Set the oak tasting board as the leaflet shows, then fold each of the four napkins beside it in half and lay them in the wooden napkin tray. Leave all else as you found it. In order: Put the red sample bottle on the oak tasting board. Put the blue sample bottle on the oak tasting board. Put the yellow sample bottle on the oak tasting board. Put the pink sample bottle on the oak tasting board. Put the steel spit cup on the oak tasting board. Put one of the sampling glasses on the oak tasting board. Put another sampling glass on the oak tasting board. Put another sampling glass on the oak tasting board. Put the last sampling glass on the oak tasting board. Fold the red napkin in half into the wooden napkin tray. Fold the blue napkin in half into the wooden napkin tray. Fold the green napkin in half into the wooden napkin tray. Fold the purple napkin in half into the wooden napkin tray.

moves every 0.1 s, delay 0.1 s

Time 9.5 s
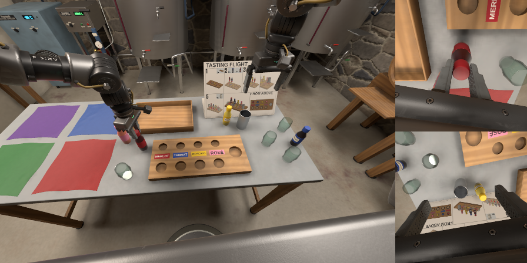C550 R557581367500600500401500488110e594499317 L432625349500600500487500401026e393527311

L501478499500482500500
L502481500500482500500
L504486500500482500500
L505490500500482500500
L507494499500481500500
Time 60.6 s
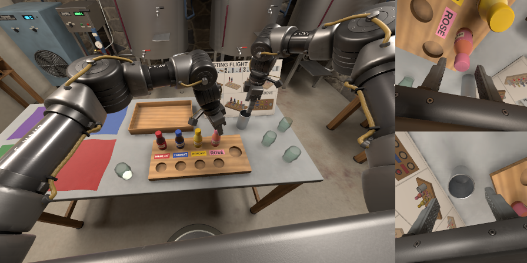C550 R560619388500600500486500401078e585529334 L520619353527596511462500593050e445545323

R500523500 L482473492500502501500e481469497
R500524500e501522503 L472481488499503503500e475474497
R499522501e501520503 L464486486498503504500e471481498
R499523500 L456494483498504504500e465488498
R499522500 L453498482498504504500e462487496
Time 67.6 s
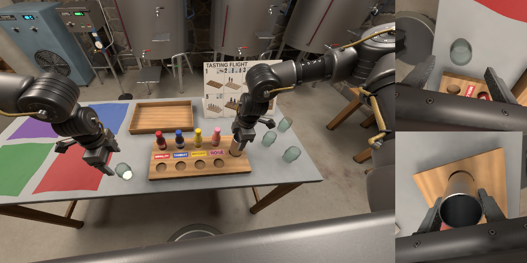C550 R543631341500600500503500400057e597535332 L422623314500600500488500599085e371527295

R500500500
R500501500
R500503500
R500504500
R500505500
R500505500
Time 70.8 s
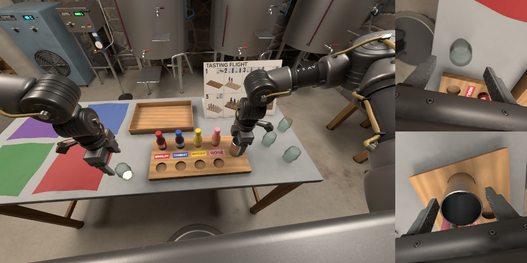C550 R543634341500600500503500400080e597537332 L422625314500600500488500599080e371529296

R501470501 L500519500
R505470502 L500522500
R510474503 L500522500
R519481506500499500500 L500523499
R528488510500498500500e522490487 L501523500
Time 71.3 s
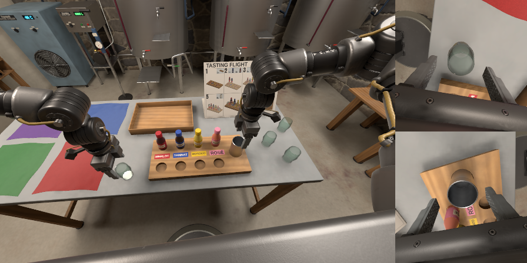C550 R545622342500600500503500400080e600530329 L422633314500600500488500599080e371536298

R537496513 L501522501
R542501516500498500500 L501520500
R547505516500497500500 L500518500
R547505516500497500500 L500514500
R546505516500497500500 L500510500
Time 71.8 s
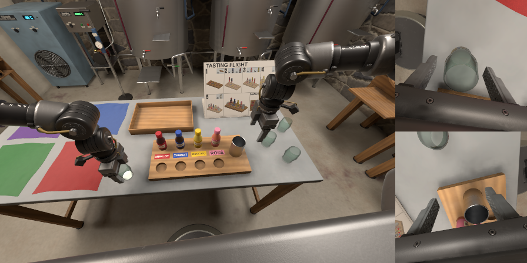C550 R562620349500600500507500400080e613529322 L422644314500600500488500599080e372544300

R544505516500497499500 L500506499
R538504514e516502488 L500503500
R532504511e511500491 Le502497501
R522502508500499500500
R514501505
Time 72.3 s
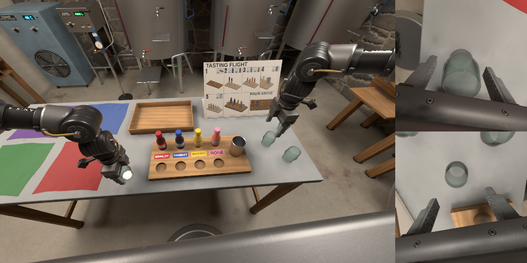C550 R583622356500600500511500401080e623531315 L422647314500600500488500599080e373545301

hold
hold
hold
R500500500
hold
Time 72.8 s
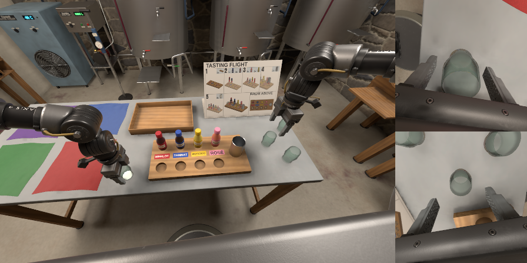C550 R586622357500600499512500401080e624531315 L422647314500600500488500599080e373545301

L500500500500500500496
hold
L500500500500500500496
L500500499500500500496
L500500499500500500496
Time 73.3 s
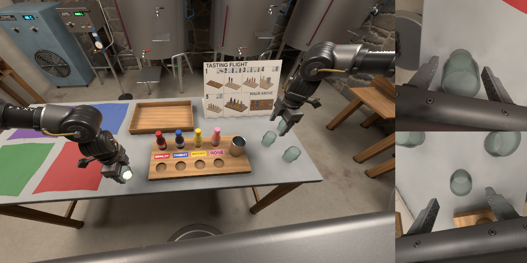C550 R586622357500600500512500401080e624531315 L422647315500600500488500599074e372545301

L500500500500500500496
L500499500500500500496
L500499500500500500496
L500500500500500500496
L500500500500500500496
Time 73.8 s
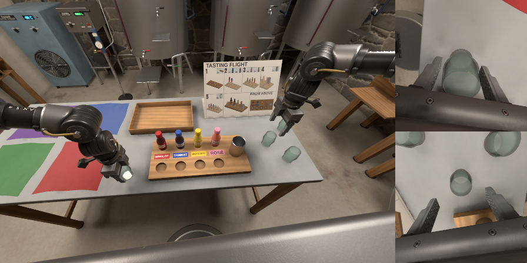C550 R586622357500600500512500401080e624531315 L422647314500600500488500599064e372545301

L500500500500500500496
L500500500500500500496
L500500500500500500496
L500500500500500500496
L500500500500500500496
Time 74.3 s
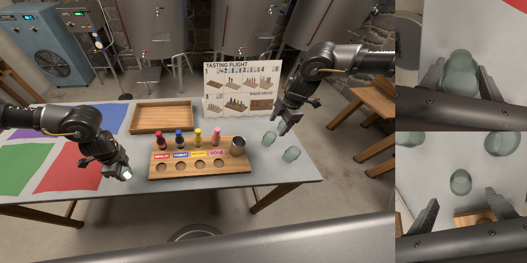C550 R586622357500600500512500401080e624531315 L422647314500600500488500599054e372545301

hold
L500500500500500500496
L500500500500500500505
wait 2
L500497500
L500494500
L500489499
L500485499
L502479500
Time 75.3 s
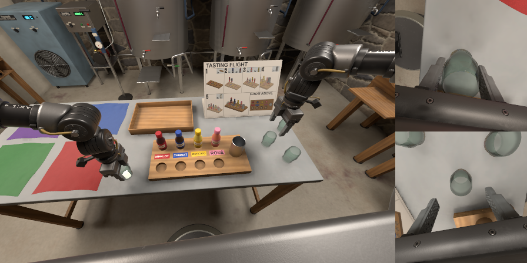C550 R586622357500600499512500401080e624531315 L422644314500600500488500599054e372544300

L505476501
L511477502
L518481503
R500500500 L528487505
L536492507e533491522
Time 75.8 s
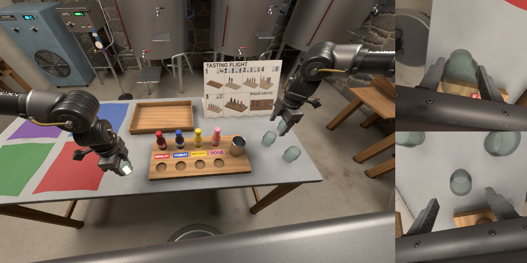C550 R586622357500600500512500401080e624531315 L427634315500600500488500599054e375537301

L543496508
L546498508
L546500508
L543502507
L535505506
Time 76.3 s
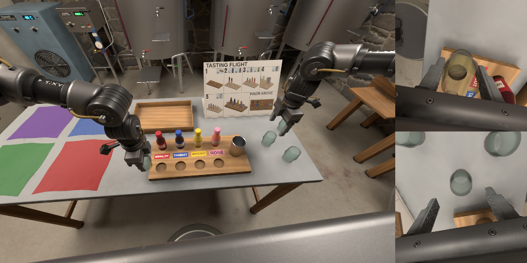C550 R586622357500600500512500401080e624531315 L448633319500600500488500599054e393535313

L527508505
L518509504
L511509502e513505505
L505507501
L501505500
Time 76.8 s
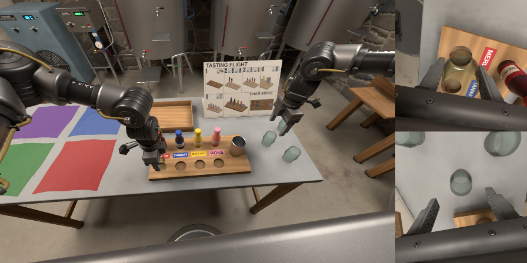C550 R586622357500600500512500401080e624531315 L459637321500600500488500599054e406538318

hold
hold
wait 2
L500500500
L500502500
L500504499
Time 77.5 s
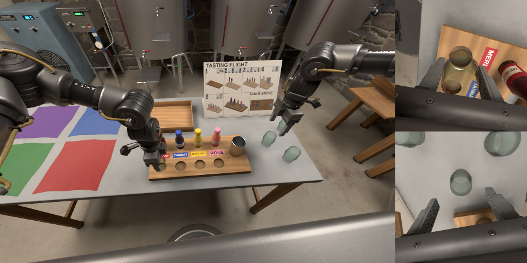C550 R586622357500600500512500401080e624531315 L459638321500600500488500599054e406539319

L499505499
L499505500
L500505500
L500505500
L500505500
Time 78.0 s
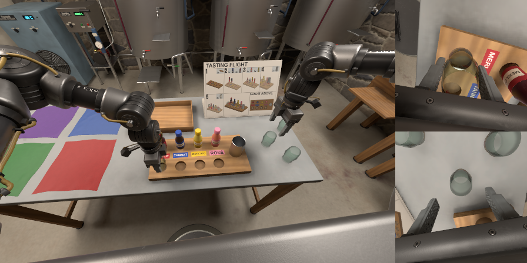C550 R586622357500600500512500401080e624531315 L459640321500600500488500599054e406541319

L500506500
L500506500
L500506500
L500505500
L500505499
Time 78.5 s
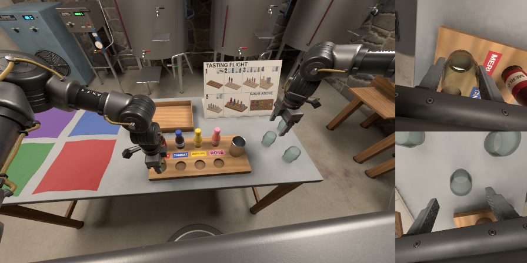C550 R586622357500600500512500401080e624531315 L459643321500600500488500599054e406544319

L500504499
L500500500
hold
hold
hold
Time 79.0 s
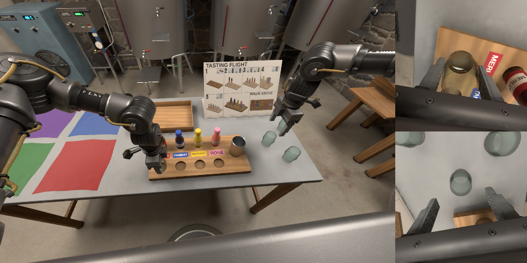C550 R586622357500600500512500401080e624531315 L459644321500600500488500599054e406544319

hold
hold
L500500500500500500522
hold
hold
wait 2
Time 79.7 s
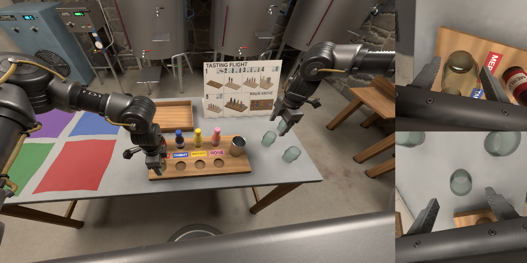C550 R586622357500600500512500401080e624531315 L459644321500600500488500599076e406544319

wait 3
R500502500 L500497499
R500504500 L500493499
R500508500 L500487500
R500511500 L500481500
R500516499 L500475500
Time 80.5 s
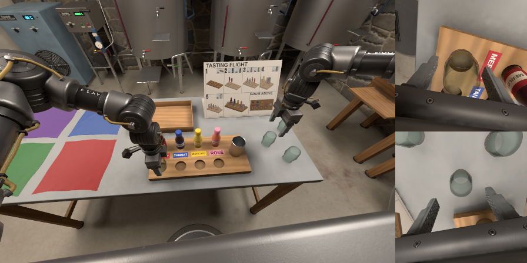C550 R586624357500600499512500401080e624532315 L459642321500600500488500599076e406542319

R500519499 L499470500
R500521499 L499467500
R500522500 L497466500
R499523500 L491468500
R499523500 L484472500e483474487
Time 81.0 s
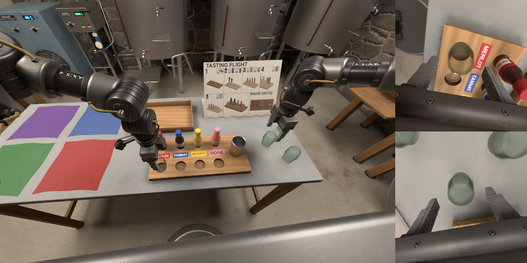C550 R586633357500600499512499401080e623538317 L458627321500600500488500599076e404532317

R500523500 L474475500e474477483
R499521500 L466478500
R500518499 L459482500
R499513500 L455484501
R500509500 L452485501
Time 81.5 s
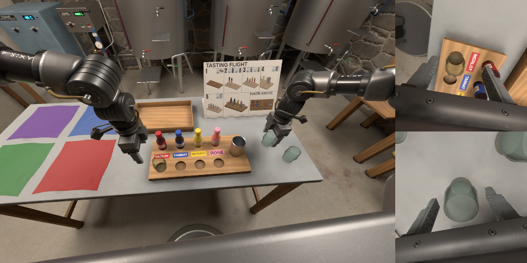C550 R586644357500600499512499401080e622544319 L445615321500600500488500599076e391522308

R499506500 L452485500e462491469
L454485500e468484468
L456485500e474484469
L462487501e477489473
L469490501e482496479
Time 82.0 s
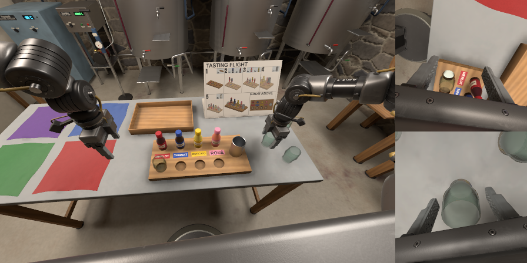C550 R586647357500600499512500401080e622546319 L421607322500600500488500599076e371516290

L479493501e488498486
L486496500
L494498500
L498499500
hold
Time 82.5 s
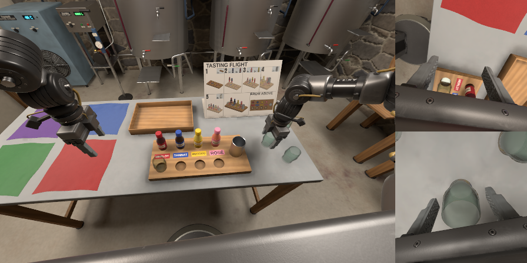C550 R586647357500600500512500401080e622546319 L413605322500600500488500599076e367516286

hold
R500500500500500500496
hold
R500500500500500500496
R500500499500500500496
hold
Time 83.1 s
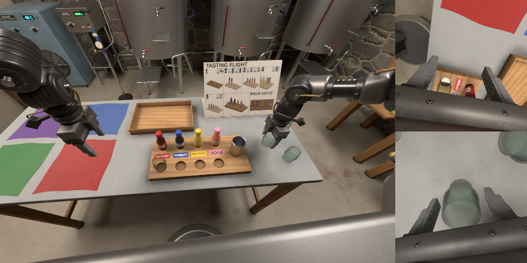C550 R586647357500600500512500401074e622546319 L413605322500600500488500599076e367516286

R500500500500500500496
R500500500500500500496
R500500500500500500496
R500500500500500500496
R500500500500500500496
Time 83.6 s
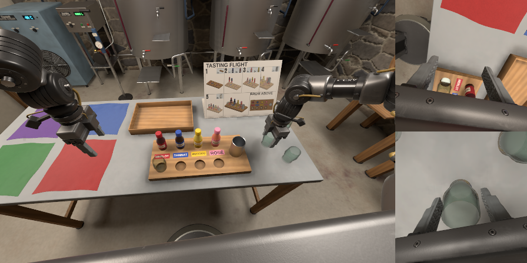C550 R586647357500600499512500401064e622546319 L413605322500600500488500599076e367516286

R500500500500500500496
R500500500500500500496
R500499500500500500496
R500499500500500500496
R500500500500500500496
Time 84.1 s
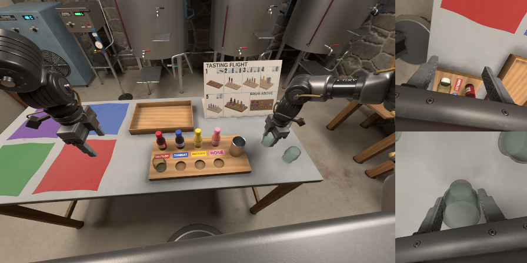C550 R586647357500600499512499401055e622546319 L413605322500600500488500599076e367516286

R500500500500500500496
hold
R500500500500500500496
R500500500500500500505
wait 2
R500496500
R500491500
R500481500e502486497
R500474499
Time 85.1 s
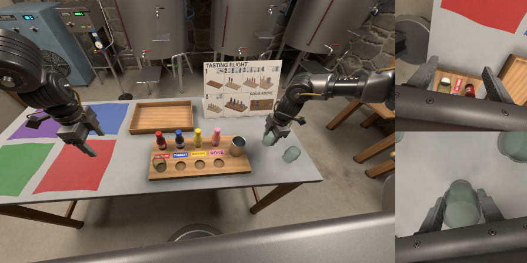C550 R586645357500600500512500401054e622545319 L413605322500600500488500599076e367516286

R500464499
R500458499
R500453500
R499453500
R495457498e499474494
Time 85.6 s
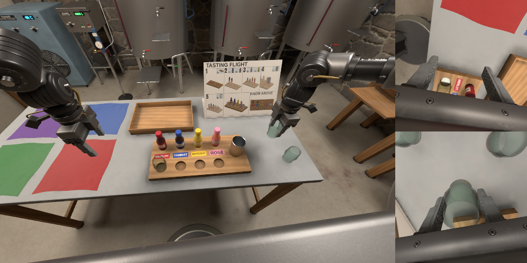C550 R586625357500600500512500401054e624535316 L413604322500600500488500599076e367515286

R489462496
R481470493
R472479490e486477503
R464488486e481479507
R456494484
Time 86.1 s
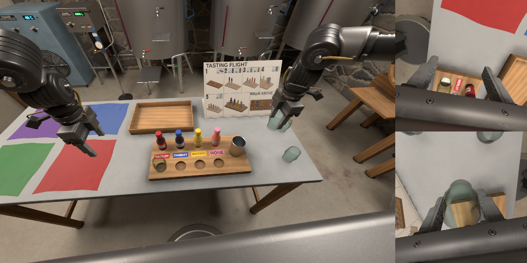C550 R577611354500600500512500401054e621524314 L413605322500600500488500599076e367516286

R452498482
R451500482
R451500482
R451500482e466494517
R450500481e462494517
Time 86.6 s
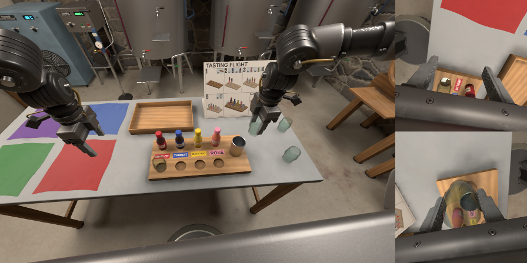C550 R551610344500600500511500401054e605519323 L413605322500600500488500599076e367515286

R451500482e461494516
R451502482e459499516
R452505483e457501515
R453508485e455502513
R452511486
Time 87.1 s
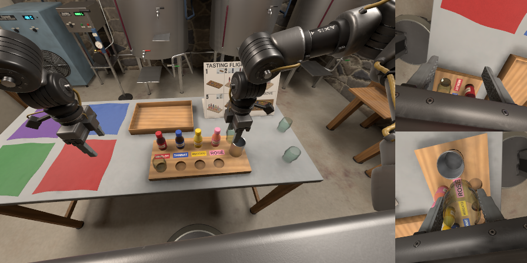C550 R530611336500600499512499401054e589518330 L413605322500600500488500599076e367516286

R452515486
R453518486
R453520487
R453520488
R453520488
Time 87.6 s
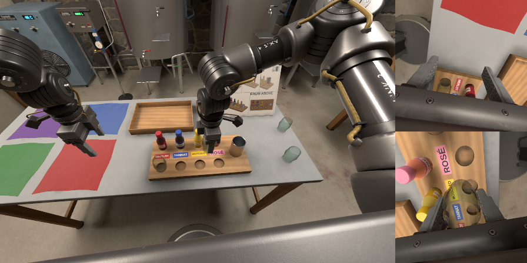C550 R505620329500600499512499401054e560525336 L413605322500600500488500599076e367515286

R454520488e451515499
R456520488
R461520489
R468520491
R476521494
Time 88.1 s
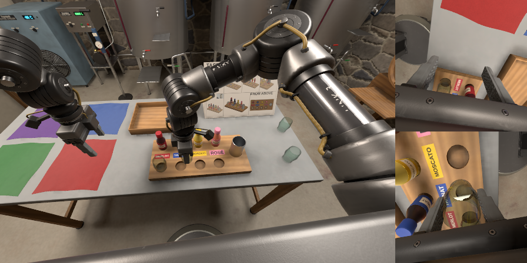C550 R486629324500600499512499401054e542531335 L413605322500600500488500599076e368515286

R486518497
R493515498
R498510499
R499507499
R500503500
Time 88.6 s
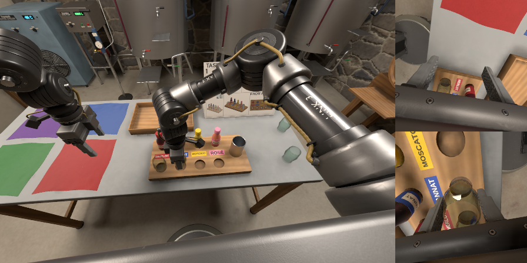C550 R480637323500600499512499401054e533539334 L413605322500600500488500599076e367515286

R500501500500499500500
hold
hold
hold
R500501499
R500503499
